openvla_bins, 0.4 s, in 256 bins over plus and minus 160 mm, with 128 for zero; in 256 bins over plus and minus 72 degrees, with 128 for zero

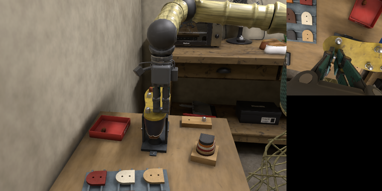R 59 35 794, 2 91 41, 15 -41 90, 11. Camera 535, -2 -91 -41

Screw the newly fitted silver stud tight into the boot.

128 128 128 129 200 160 0
